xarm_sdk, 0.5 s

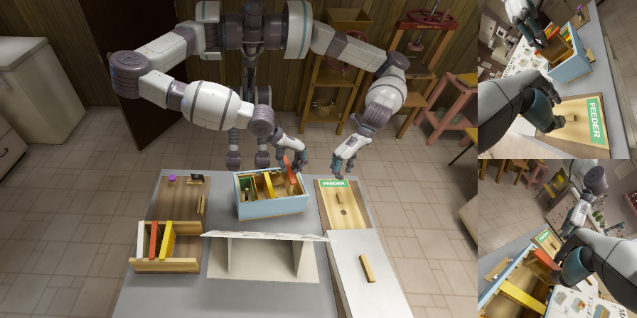R 601 127 214, 25 4 -97, -19 98 0, 14, tips 22 41 154, 30 76 155, 6 75 154. L 567 364 150, 22 14 -97, -47 88 2, 31, tips 21 -32 153, 30 -84 155, 6 -84 154. Base. Camera 1238 -70 954, -68 0 -73, 1 100 0
right.set_servo_cartesian([600.5, 126.6, 213.6, -179.7, 14.6, -169.0])
right.set_gripper_position(102)
right.move_thumb(22.3, 40.7, 153.9)
right.move_index(29.7, 76.0, 155.5)
right.move_middle(5.6, 74.7, 154.4)
left.set_servo_cartesian([567.2, 363.6, 150.3, 178.9, 15.0, -151.9])
left.set_gripper_position(224)
left.move_thumb(21.4, -31.9, 153.2)
left.move_index(29.7, -83.6, 154.7)
left.move_middle(6.0, -83.8, 154.2)
base.move(0.0, 0.0, 0.0)

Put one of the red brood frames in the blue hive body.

right.set_servo_cartesian([600.2, 126.6, 153.3, -179.3, 13.4, -168.6])
right.set_gripper_position(1)
right.move_thumb(22.0, 55.2, 149.9)
right.move_index(29.6, 69.8, 153.7)
right.move_middle(6.1, 66.2, 150.8)
left.set_servo_cartesian([567.3, 363.7, 150.8, 178.9, 15.1, -152.0])
left.set_gripper_position(221)
left.move_thumb(21.8, -32.4, 152.8)
left.move_index(29.6, -83.4, 154.8)
left.move_middle(6.0, -84.0, 154.3)
